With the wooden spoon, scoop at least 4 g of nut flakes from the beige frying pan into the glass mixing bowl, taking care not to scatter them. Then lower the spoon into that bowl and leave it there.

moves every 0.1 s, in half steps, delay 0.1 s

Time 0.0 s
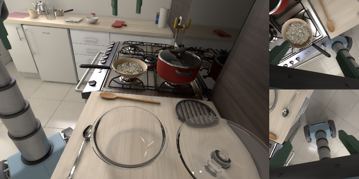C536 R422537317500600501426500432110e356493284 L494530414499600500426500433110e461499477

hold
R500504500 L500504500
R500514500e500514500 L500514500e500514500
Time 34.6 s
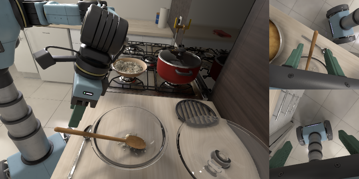C536 R398570310500600501426500432110e335527273 L468570313463592490474500596050e466527390

L502454500
L502472500
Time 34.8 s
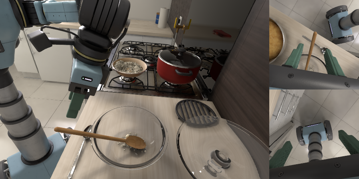C536 R398571310500600501426500432110e335527273 L468565313463593490474500596050e465524389

L500486500
L500496500
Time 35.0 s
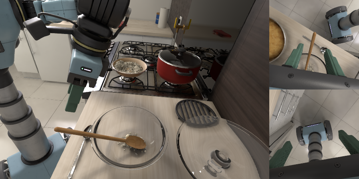C536 R398571310500600501426500432110e335527273 L468560313463593490474500596050e464523388

hold
hold
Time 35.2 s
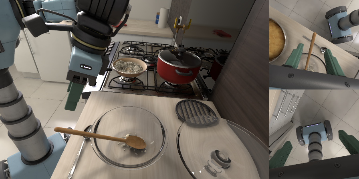C536 R398571310500600501426500432110e335527273 L468559313463593490474500596050e464522388

hold
hold
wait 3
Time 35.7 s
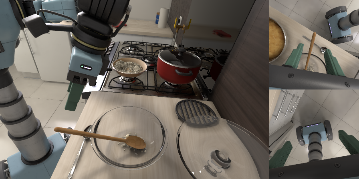C536 R398571310500600501426500432110e335527273 L468559313463593490474500596050e464523388

hold
hold
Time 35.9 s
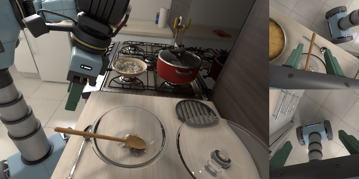C536 R398571310500600501426500432110e335527273 L468559313463593490474500596050e464523388

hold
hold
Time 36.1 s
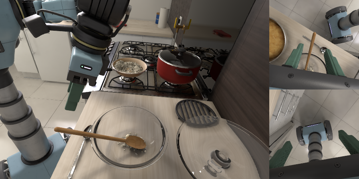C536 R398571310500600501426500432110e335527273 L468559313463593490474500596050e464523388

hold
hold
